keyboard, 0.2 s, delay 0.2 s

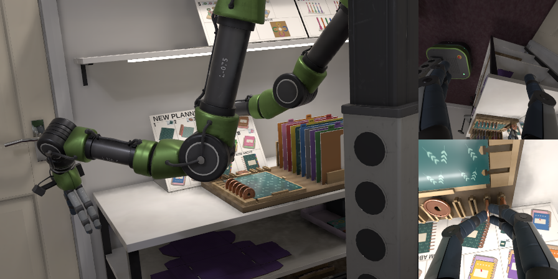R 0 450 1606, -19 96 20, -90 -9 -42, 0, tips 0 -8 144, 12 8 146, -12 7 146. L -353 402 1087, 17 98 11, -56 0 83, 126, tips 0 75 145, 12 -74 147, -12 -74 147. Base. Camera 1295, -2 21 98, 100 8 0

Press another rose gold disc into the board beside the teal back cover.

R> d5 r10 s5 q5
